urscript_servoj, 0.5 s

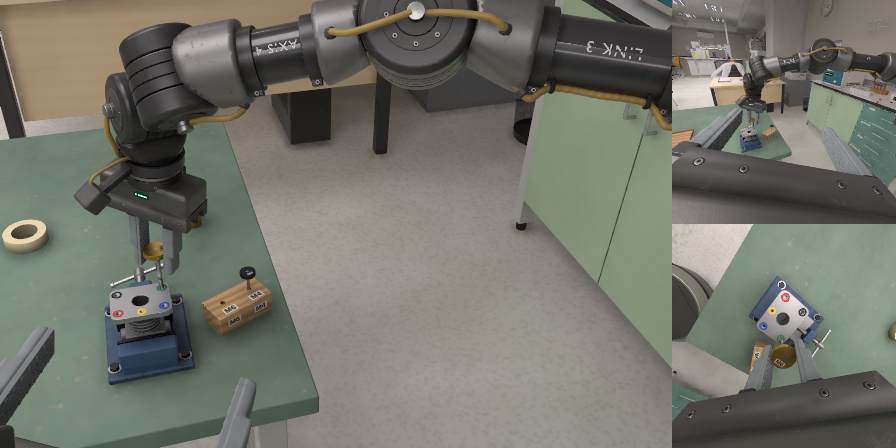R joints 99 -4 -145 35 -53 45 -126, 729 -169 132, 10 1 -100, 100 -2 10, 29. L joints 47 56 -28 119 -40 24 -112, 499 172 365, 21 -97 -7, -96 -20 -18, 110. Torso joints 744. Camera 300 404 686, 27 -76 -59, -94 -34 2
servoj([1.7328, -0.0710, -2.5250, 0.6125, -0.9292, 0.7890, -2.1980]) # right
rq_move(187) # right
servoj([0.8150, 0.9771, -0.4851, 2.0813, -0.6952, 0.4128, -1.9500]) # left
rq_move(0) # left
set_torso([0.744])

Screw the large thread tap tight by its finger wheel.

servoj([1.6399, -0.1339, -2.4586, 0.3428, -1.1260, 0.8137, -1.3160]) # right
rq_move(198) # right
servoj([0.8143, 0.9756, -0.4872, 2.0784, -0.6957, 0.4130, -1.9535]) # left
set_torso([0.745])
